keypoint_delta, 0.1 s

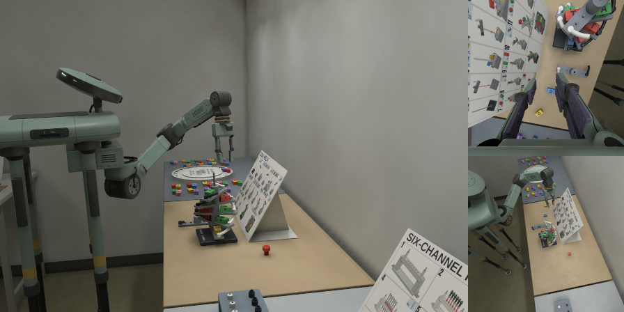R -43 356 1703, 6 99 -16, -93 0 -36, 35. Base. Camera 1478, 0 20 98, 100 2 0

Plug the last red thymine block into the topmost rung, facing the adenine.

R514516558502500507507500496 B500500500
